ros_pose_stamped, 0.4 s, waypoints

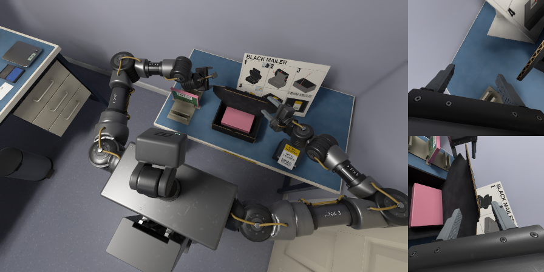R 541 -201 272, 61 70 -37, 52 -1 86, 60. L 655 118 176, 73 -17 -66, -67 -34 -66, 83. Base. Camera 51 -117 1023, 31 15 -94, 39 -92 -2
right_pose: {position: {x: 0.5407, y: -0.2014, z: 0.2722}, orientation: {x: 0.441, y: 0.699, z: 0.556, w: 0.088}}
right_gripper: {position: 0.0599}
left_pose: {position: {x: 0.6552, y: 0.1175, z: 0.1762}, orientation: {x: -0.725, y: 0.551, z: -0.377, w: 0.171}}
left_gripper: {position: 0.0830}
base: {forward: 0.0000, left: 0.0000, turn_left: 0.000}

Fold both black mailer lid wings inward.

right_pose: {position: {x: 0.5973, y: -0.2732, z: 0.2336}, orientation: {x: 0.593, y: 0.647, z: 0.471, w: 0.087}}
right_gripper: {position: 0.0699}
left_pose: {position: {x: 0.6563, y: 0.1178, z: 0.1758}, orientation: {x: -0.725, y: 0.551, z: -0.376, w: 0.171}}
base: {forward: -0.0001, left: 0.0000, turn_left: 0.000}
